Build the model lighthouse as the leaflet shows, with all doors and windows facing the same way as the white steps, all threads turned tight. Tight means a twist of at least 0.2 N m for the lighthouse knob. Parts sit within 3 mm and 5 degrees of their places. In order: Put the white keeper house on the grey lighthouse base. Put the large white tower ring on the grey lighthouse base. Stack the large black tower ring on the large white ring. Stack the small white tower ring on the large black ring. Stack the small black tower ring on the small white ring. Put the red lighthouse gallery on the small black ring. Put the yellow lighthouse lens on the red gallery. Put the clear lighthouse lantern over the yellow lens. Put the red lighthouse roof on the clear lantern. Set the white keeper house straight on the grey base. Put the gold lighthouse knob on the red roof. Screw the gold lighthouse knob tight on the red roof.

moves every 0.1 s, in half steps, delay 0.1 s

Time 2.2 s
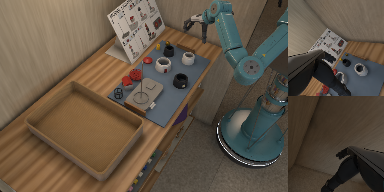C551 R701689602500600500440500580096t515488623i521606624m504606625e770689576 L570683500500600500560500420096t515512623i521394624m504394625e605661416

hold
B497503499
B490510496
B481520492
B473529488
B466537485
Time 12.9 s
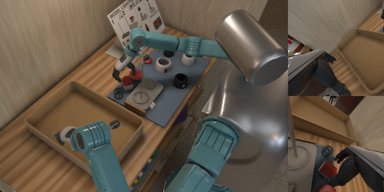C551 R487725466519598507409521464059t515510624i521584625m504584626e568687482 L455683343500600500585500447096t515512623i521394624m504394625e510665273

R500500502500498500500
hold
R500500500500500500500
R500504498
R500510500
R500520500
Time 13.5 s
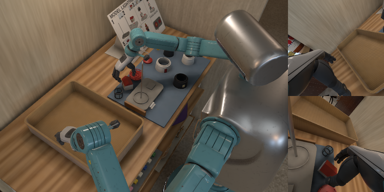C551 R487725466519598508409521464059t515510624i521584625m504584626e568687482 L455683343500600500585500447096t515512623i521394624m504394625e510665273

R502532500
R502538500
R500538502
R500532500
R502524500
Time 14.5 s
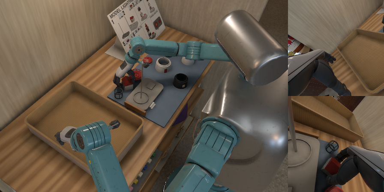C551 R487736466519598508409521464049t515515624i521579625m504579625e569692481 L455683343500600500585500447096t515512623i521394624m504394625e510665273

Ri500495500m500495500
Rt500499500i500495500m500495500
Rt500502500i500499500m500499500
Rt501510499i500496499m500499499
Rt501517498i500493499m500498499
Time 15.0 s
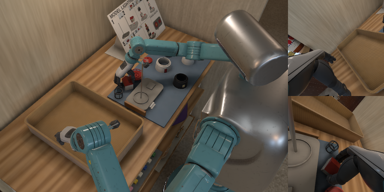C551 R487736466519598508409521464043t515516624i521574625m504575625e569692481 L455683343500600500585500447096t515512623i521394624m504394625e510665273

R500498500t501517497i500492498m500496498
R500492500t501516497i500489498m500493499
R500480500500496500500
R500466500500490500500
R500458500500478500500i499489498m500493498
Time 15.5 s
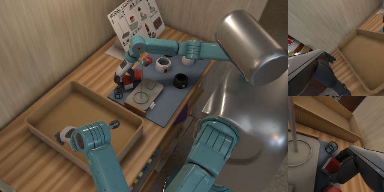C551 R487733466519598508410521462040t515519624i522574625m504575626e569691481 L455683343500600500585500447096t515512623i521394624m504394625e510665273

R502454500500466500500
R506456503500456500500
R515464509500448500500
R524472514500444500500
R528476517500442500500
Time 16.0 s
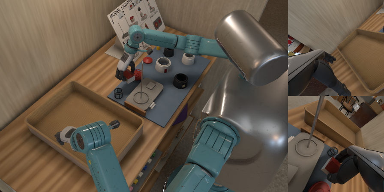C551 R489723467515598515430521432040t515519624i521574625m504574625e567685482 L455683343500600500585500447096t515512623i521394624m504394625e510665273

R532478521500442498500
R534480521500442498500
R534480521500442500500
R535482523500442500500
R534482519500444498500
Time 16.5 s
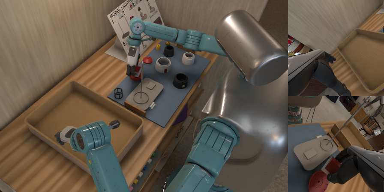C551 R498717473504598520478521405040t515519624i521574625m504574625e567679485 L455683343500600500585500447096t515512623i521394624m504394625e510665273

R533484513500444498500
R532488503500442500500e501482510
R533490493500442500500e506478516
R534494482500442498500e505476514
R534498474500444498500e505476514
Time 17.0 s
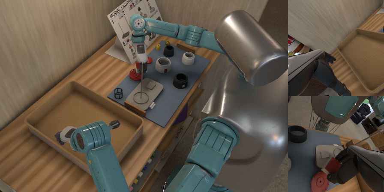C551 R506714474494598520524521405040t515519624i521574625m504574625e567676487 L455683343500600500585500447096t515512623i521394624m504394625e510665273

R533500470500444500500e505476514
R533500470500442500500e505474512
R533500472500444500500e503470510
R531502473500446498500e503470508
R528508477500454498500e501474506
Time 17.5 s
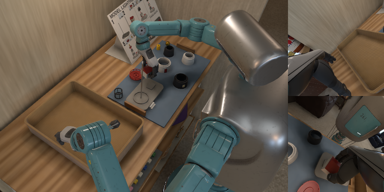C551 R514714466485598515568521430040t515519624i521574625m504574625e569669491 L455682343500600500585500447096t515512623i521394624m504394625e510665273

R520518482500464498500e502478504
R515526488500476500500e502492502
R507536493500488500500e502508500
R504540498
R500538500
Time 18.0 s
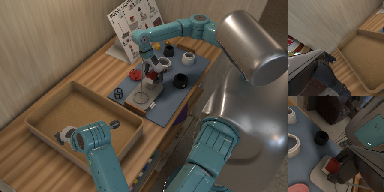C551 R519721463482598512583521448040t515519624i521574625m504574625e569665492 L455683343500600500585500447096t515512623i521394624m504394625e510665273

R500530500
R500520500
R498510500
hold
Rt500515497
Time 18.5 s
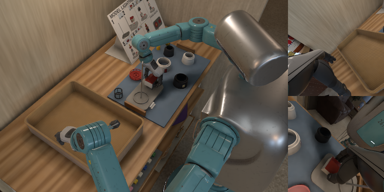C551 R518726463483598512583521448040t515519624i521574625m504574625e569669491 L455683343500600500585500447096t515512623i521394624m504394625e510665273

hold
hold
R502502500498500498500
R502506498498498498500
R502512496498498496500
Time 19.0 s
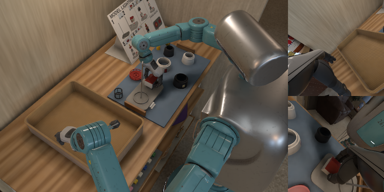C551 R519727463483598510583520448040t515519624i521574625m504574625e569670491 L455683343500600500585500447096t515512623i521394624m504394625e510665273

R502514496498498496500
R500514498
R500512500498500500500
R500510500
R500508500
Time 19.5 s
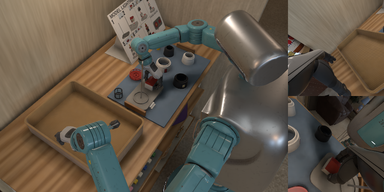C551 R519730462485598509584518448040t515519624i521574625m504574625e568671490 L455683343500600500585500447096t515512623i521394624m504394625e510665273

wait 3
Rt500508499i500495499m500497499
Rt500501500i500500501m500499500
Rt500499500i500501500m500501500
Rt500499500i500501500m500502500
R500502500t500498500i500502500m500502500
Rt500498500i500503500m500503500
Rt500496500i500505500m500504500
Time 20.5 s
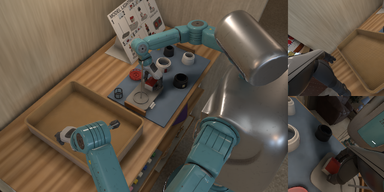C551 R519731462485598509584518448045t515516624i521576626m504577625e569672490 L455683343500600500585500447096t515512623i521394624m504394625e510665273

hold
hold
Rm500501500
R500496500t501496500i500504500m500505500
R500488500t501494500i500506500m500506500
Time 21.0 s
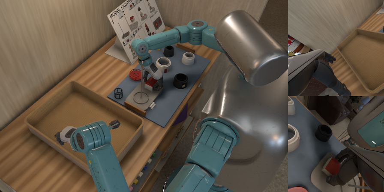C551 R519731462485598509584518448054t515512624i521581626m504581625e569672490 L455683343500600500585500447096t515512623i521394624m504394625e510665273

R500478502500502498500
R503468506502508498500t500497500
R505464514504520496500t500496500i500504500m500504500
R508464521505532493500t500491500i500509500m500509500
R509470527505544491500t500487500i500513500m500514500e514480517
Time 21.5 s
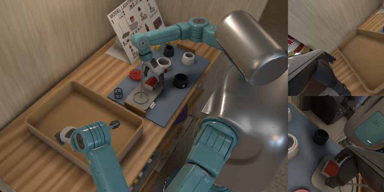C551 R520723465489599513577516438071t515504624i521590626m504590626e570669492 L455683343500600500585500447096t515512623i521394624m504394625e510665273

R509476531505550489500t500485499i500514499m500515500
R512480535505554487500
R514482535505556487500
R512482537503556488500i500501500
R512482537501556486500
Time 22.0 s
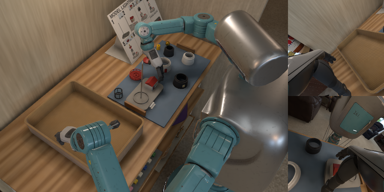C551 R523718473505598518545514412096t515489623i521604625m504604626e574666496 L455683343500600500585500447096t515512623i521394624m504394625e510665274

R512482537501556486500
R512482537499556486500e528488519
R512482539497556486500
R512482541497556488500
R512482539495556488500
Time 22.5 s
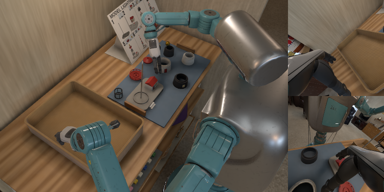C551 R527712483526596507492510401096t515489623i521604625m504604626e583664502 L455683343500600500585500447096t515512623i521394624m504394625e510665274

R514482541493556489500
R514482541493556489500
R514482541493556489500
R514488539491556491500e548496517
R514498537489556493500e554500517
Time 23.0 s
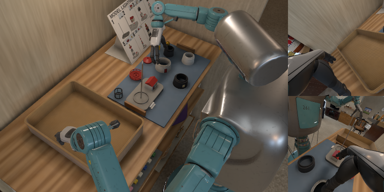C551 R531708493534593485445506417096t515489623i521604625m504604626e594664507 L455683343500600500585500447096t515512623i521394624m504394625e510665274

R513510533489556493500e556506516
R513524527487556493500e560514514
R510532523487556495500e562514512
R512536523488556497500
R512540523488556497500
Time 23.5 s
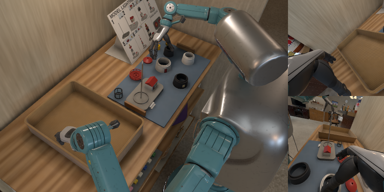C551 R534714499524588459411503454096t515489623i521604625m504604626e610667510 L455683343500600500585500447096t515512623i521394624m504394625e510665274

R512540523486558499500
R512538519488554501500
R512534517490548501500
R509526513492538501500
R505518510494526503500
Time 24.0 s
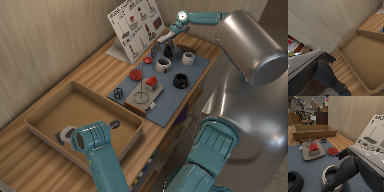C551 R536723503502583444400501498096t515489623i521604625m504604626e625670510 L455683343500600500585500447096t515512623i521394624m504394625e510665273

R503510506496514502500
hold
hold
hold
R500506498
R500514498
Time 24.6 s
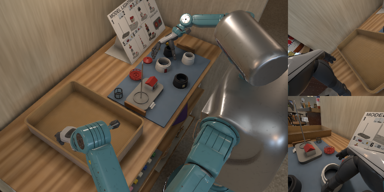C551 R536724504498582443400500504096t515489623i521604625m504604626e627670510 L455683343500600500585500447096t515512623i521394624m504394625e510665274

R500526500
R500536502
R500540502
R500536500
R500526500
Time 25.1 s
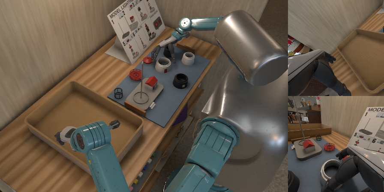C551 R536732504498582443400500504096t515489623i521604625m504604626e625674509 L455683343500600500585500447096t515512623i521394624m504394625e510665274

R500516500
R500508500
hold
hold
Rt500505501i500497501m500498500
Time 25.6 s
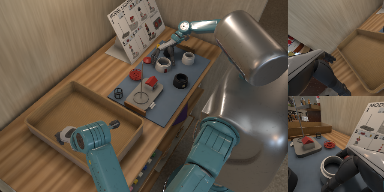C551 R536735504498582443400500504096t515489623i521604625m504604626e625675509 L455683343500600500585500447096t515512623i521394624m504394625e510665274

Rt500508501i500495501m500496500
Rm500496500
Rt500505500i500496500m500496500
Rt500504500i500497500m500496500
Rt500504500i500497500m500496500
Rt500505500i500497500m500495500
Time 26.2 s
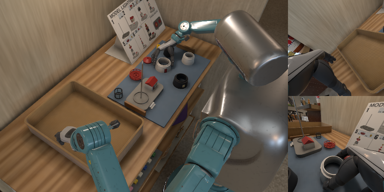C551 R536735504498582443400500504084t515499624i521597626m504598625e625675509 L455683343500600500585500447096t515512623i521394624m504394625e510665274

Rt500499500i500497500m500495500
Ri500497500m500495500
Rt500505500i500499500m501500500
Rt500515501i500496501m500499500
Rt500521500i500492501m500498500
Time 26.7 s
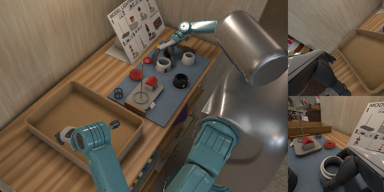C551 R536735504498582443400500504079t515500624i521594626m504595625e625675509 L455683343500600500585500447096t515512623i521394624m504394625e510665274

Ri500490501m500495500
R500494500t501517500i500488501m500493500
R500484500e502486502
R498464498500498500500
R495444494500494500500i499489501
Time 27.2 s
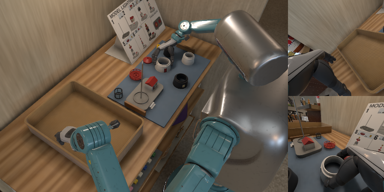C551 R536733504498582443400500504077t515503625i521594626m504595625e625672509 L455682343500600500585500447096t515512623i521394624m504394625e510665273

R490428483500488500500
R483416470500484500500
R475410454500480500500
R470410443500478500500
R465412437500476500500e458472504
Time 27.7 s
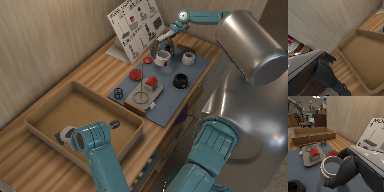C551 R532713496505582443400500491076t515503625i521594626m504595625e621667510 L455683343500600500585500447096t515512623i521394624m504394625e510665273

R465412435500476500500e450470503
R465412435500476500500e446472500
R465412435498476500500e443470498
R465412435498478500500e435468495
R463414433500478500500
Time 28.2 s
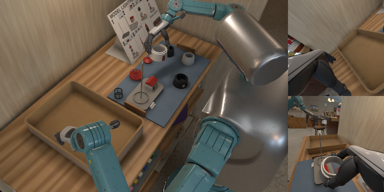C551 R524690480518582446405500469076t515503625i521594626m504595625e607659510 L455683343500600500585500447096t515512623i521394624m504394625e510665274

R465412433500476500500
R465414433498476500500
R463422429498478500500
R460434426500478500500e420460464
R458454420500478500500e419466458
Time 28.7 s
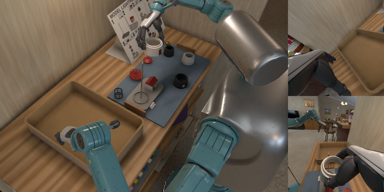C551 R515668462529582450413500450076t515503625i521594626m504595625e587650504 L455683343500600500585500447096t515512623i521394624m504394625e510665273

R457478416500478500500e425480455
R462510427500482500500
R470534443500488500500
R482560466498492502500
R492578483
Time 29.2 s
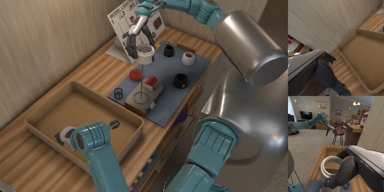C551 R506668444537582456422501437076t515503625i521594626m504595625e573651495 L455683343500600500585500447096t515512623i521394624m504394625e510665274

R498588496e507542507
R500592500
R500594500
R500594500
R500592502
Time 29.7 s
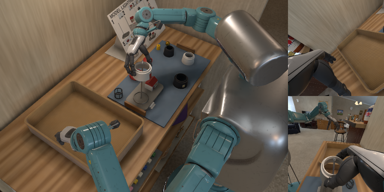C551 R505692443536582456423500436076t515503625i521594626m504595625e574663496 L455683343500600500585500447096t515512623i521394624m504394625e510665273

R500592502e504540498
R500592500
R500590500
R500582500
R500570500
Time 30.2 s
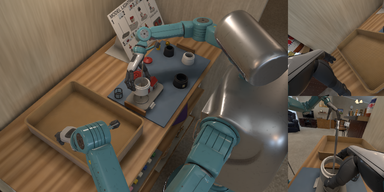C551 R505716443536582455423500436076t515503625i521594626m504595625e575675494 L455683343500600500585500447096t515512623i521394624m504394625e510665273

R500550500
R500532500
R500514500
R500504500
R500500500502500500500
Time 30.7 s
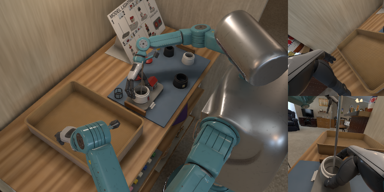C551 R505726443536582455423499436076t515503625i521594626m504595625e574679493 L455683343500600500585500447096t515512623i521394624m504394625e510665273

hold
hold
R502502502502498500500
R502506502504496502500
R500512502504496502500
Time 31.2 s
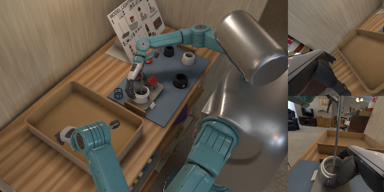C551 R505726443537582457423500436076t515503625i521594626m504595625e574678493 L455683343500600500585500447096t515512623i521394624m504394625e510665273

R500514502504496502500
R500514502e496494498
R500510500e496496498
hold
hold
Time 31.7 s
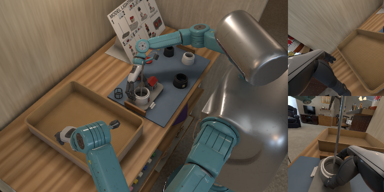C551 R506729443537584460425501434076t515503625i521594626m504595625e573678492 L455683343500600500585500447096t515512623i521394624m504394625e510665273

hold
R500502500t501509500i499494500m501497500
Rt500501500i500500501m500500501
Rt500499500i500501500m500501500
Rt500499500i500502500m500502500
Rt500498500i500502500m500502500
Rt500498500i500503500m500503500
Rt500493500i500504500m500504500
Ri500502500m500502500
hold
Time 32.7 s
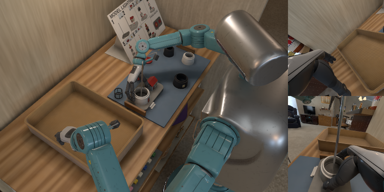C551 R506729443537584460425501434089t515496625i521600626m504600626e574678492 L455683343500600500585500447096t515512623i521394624m504394625e510665273

Ri500499500
R496498502t500494499i500505499m500506500
R493496509i500506498
R484490518
R473486531
R464482542
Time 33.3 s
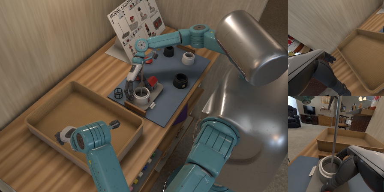C551 R503728446537584460425501434096t515489623i521605624m504605626e571678490 L455683343500600500585500447096t515512623i521394624m504394625e510665273

R457478551
R459478548
R466480540
R471486533
R481484532502502500500
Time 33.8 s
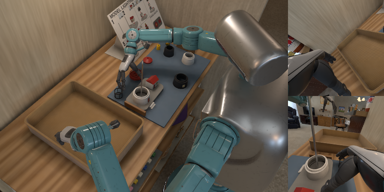C551 R493723457537584459425501434096t515488623i521605624m504606626e559673478 L455683343500600500585500447096t515512623i521394624m504394625e510665273

R500480534502506500500
R520478536500508500500t500504501i500495501m500497499
R539482528500510500500m500496499
R550486517500512498500m500496500e585500588
R556484512498512500500
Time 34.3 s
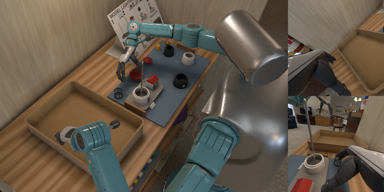C551 R497718465534584458421502439095t516492624i521601625m504602625e569672490 L455683343500600500585500447096t515512623i521394624m504394625e510665274

R570482513498516500500
R594478516498520500500
R612476517498522498500
R618476516496524498500e646482551
R616476516496524498500e644476535
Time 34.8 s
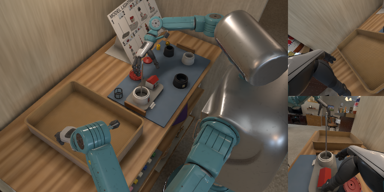C551 R516713469528584453413501451093t516492624i521600625m504601626e594670506 L455683343500600500585500447096t515512623i521394624m504394625e510665274

R614474516496522500500
R608484515498522500500
R598498514498522498500
R584520513498520498500
R566542511498518500500
